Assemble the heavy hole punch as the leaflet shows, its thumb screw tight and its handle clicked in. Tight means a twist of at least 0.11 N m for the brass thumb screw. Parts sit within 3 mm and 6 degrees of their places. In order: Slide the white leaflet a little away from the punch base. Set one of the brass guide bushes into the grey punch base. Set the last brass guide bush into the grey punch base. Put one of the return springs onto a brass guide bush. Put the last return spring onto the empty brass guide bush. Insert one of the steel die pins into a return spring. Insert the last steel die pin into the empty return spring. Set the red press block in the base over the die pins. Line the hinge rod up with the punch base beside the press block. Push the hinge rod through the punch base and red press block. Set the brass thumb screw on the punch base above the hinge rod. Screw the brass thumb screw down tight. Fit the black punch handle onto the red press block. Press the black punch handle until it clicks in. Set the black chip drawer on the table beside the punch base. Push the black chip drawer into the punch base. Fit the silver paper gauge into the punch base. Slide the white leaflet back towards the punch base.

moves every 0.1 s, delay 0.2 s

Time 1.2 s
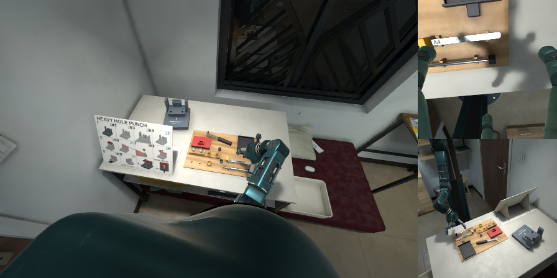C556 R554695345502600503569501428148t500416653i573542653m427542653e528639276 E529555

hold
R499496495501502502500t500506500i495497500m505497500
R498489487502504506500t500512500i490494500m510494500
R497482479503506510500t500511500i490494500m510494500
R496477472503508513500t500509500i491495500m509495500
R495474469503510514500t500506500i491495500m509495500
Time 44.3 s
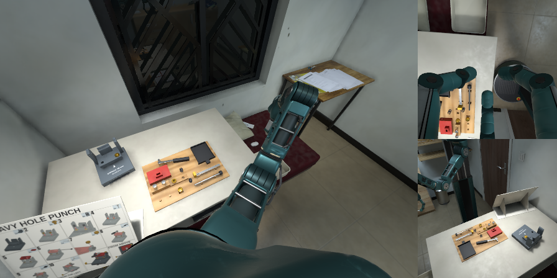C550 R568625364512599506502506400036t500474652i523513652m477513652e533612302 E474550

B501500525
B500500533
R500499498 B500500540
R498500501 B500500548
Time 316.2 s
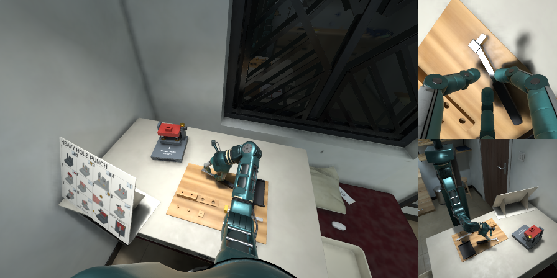C546 R505670359472594518596529498025t500479653i518510652m482510652e520637287 E534546

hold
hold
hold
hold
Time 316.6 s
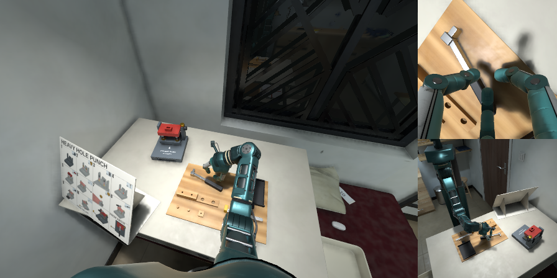C546 R505670359472594519596529498025t500479653i518510652m482510652e520637287 E534546

R490500498
R479501495
R470501493499500500500
R467501492
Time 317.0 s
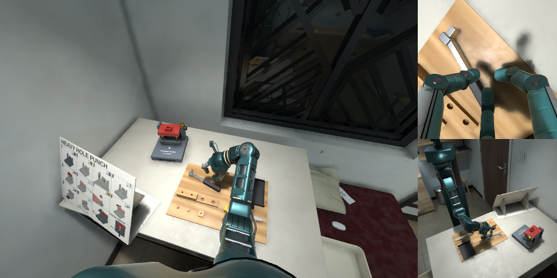C546 R501670359472594519596529498025t500479653i518510652m482510652e518638286 E534546

R471501493
R479501494
R489500497
hold
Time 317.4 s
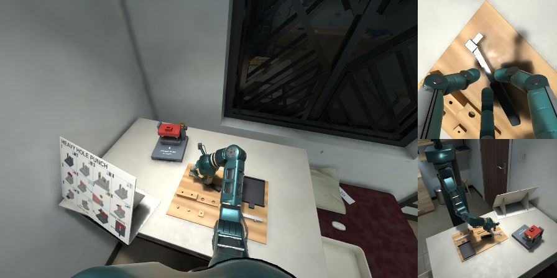C546 R489671356472594518596528497025t500479653i518510652m482510652e513641283 E534546

hold
R498509502
R495518503
R494522503500499500500
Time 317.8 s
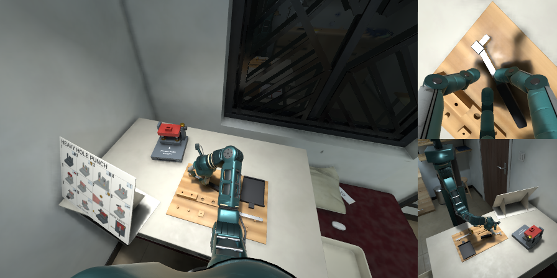C546 R488672356472594518596529497025t500479653i518510652m482510652e512641282 E534546

R495520504
R497512503
hold
hold
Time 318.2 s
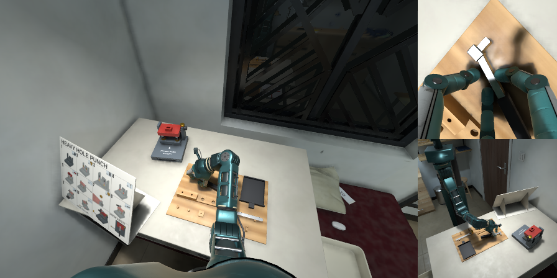C546 R486680357472594517596529498025t500479653i518510652m482510652e511641282 E534546

hold
Rt500505500i496498500m504498500
hold
Rt500505500i496497500m504497500
Rt500505500i501501500m504497500
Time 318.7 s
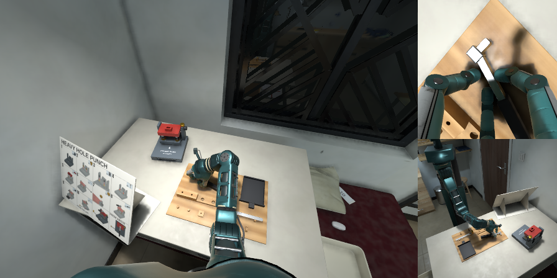C546 R486680357472594518596529498020t500483653i516509653m484509653e511641282 E534546

Rt500501500m504497500
Rm505497500
Rm505497500
Rt500505498i495497497m505497497
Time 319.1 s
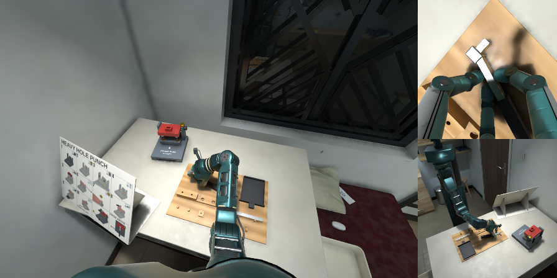C546 R486680357472594518596529498016t500485653i517510653m488507653e511642282 E534546

Rt500511495i486492493m512493492
Rt500517491i478487487m519489485
Rt500518490i473485483m523487482
Rt500515491i473484482
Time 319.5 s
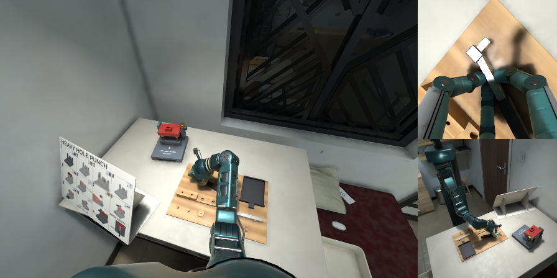C546 R486680357472594518596529498007t500492650i516509652m493504651e511642282 E534546

Ri472484481m522488483
Ri471484480m522488483
Ri470483479m523488482
Rt500514491m523488482
Ri470483479m523488482
R500493500i470484479m523488482
R500482500m523488482
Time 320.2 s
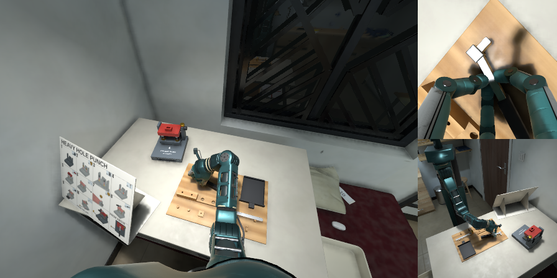C546 R486680357472594518596529498005t500493649i516509652m493504650e511642282 E534546

R501473502503499499500i470484480m523488482
R502471505507497497500t500515491i471483481
R502472508510496495500
R502473511513494494500
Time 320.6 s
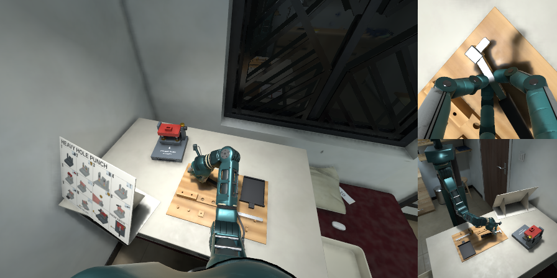C546 R486670358473594522596527501005t500494649i516509652m494504650e511641283 E534546

R502474513516493493500
R502475514517493492500
R501477515517493492500
R500477516517493492500
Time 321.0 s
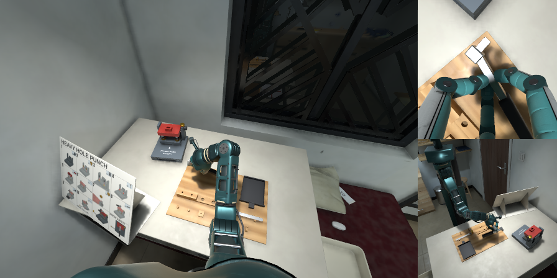C546 R487659364480590540598515515005t500494649i516509652m494504650e510640285 E534546

R500478516516493492500
R499478517516493492500
R498479517517493492500
R497480518517493492500
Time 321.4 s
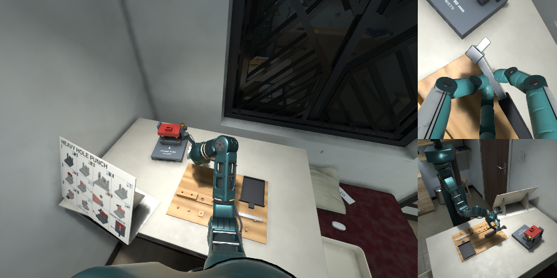C546 R487650372485580558596499527005t500494649i516509652m494504650e509639287 E534546

R496480518516492492500
R496480518516492492500
R496482518516492491500
R494482518516492491500
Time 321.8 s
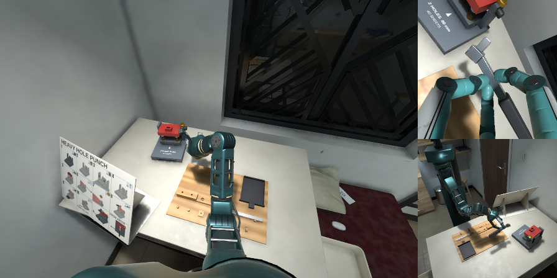C546 R486641380486565574592480535005t500494649i516509652m494504650e508637289 E534546

R493482518516492491500
R493483517516492492500
R493484517516492492500
R492484516515492491500
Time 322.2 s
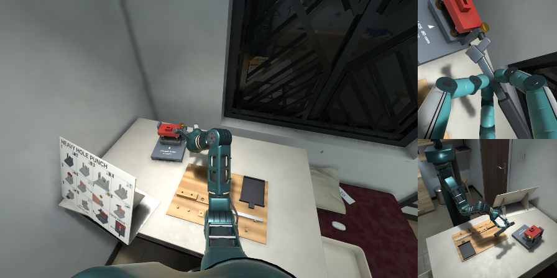C546 R483633388483548586583460539005t500494649i516509652m494504650e507636291 E534546

R491484515515491490500
R490484515515491490500
R490485514515491490500
R490485513515492490500
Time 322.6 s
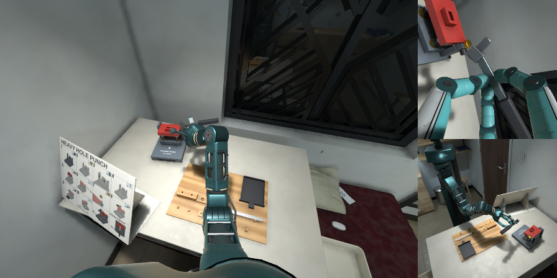C546 R479626395477531592571441537005t500494649i516509652m494504650e506634293 E534546

R490486513515492490500
R489487512514491490500
R488488511514491490500
R488487510514491490500
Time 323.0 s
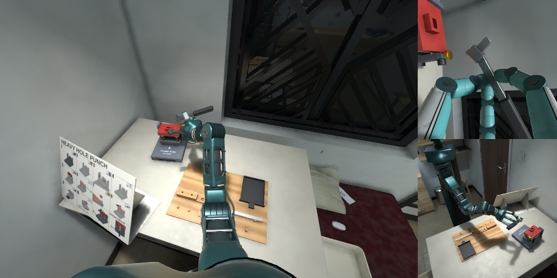C546 R475620401469515594557424531005t500494649i516509652m494504650e504632296 E534546

R488488509514491489500
R489488508514492489500
R488488507514492489500
R488489506514492489500
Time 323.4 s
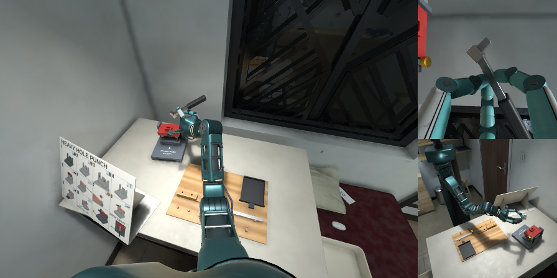C546 R469614405458501591540411520005t500494649i516509652m494504650e503629298 E534546

R488489505514492489500
R488489505514491489500
R488489504514491489500
R489489503514492489500
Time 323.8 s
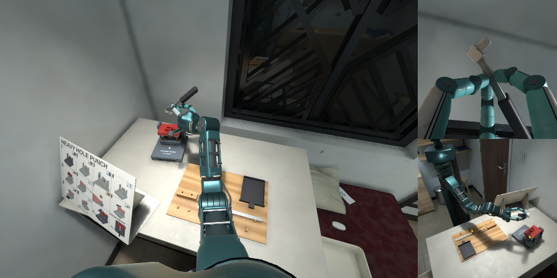C546 R464610407446491584523403505005t500494649i516509652m494504650e502627301 E534546

R489489503514493489500
R489490502514493489500
R489489501514492489500
R490488501514492489500
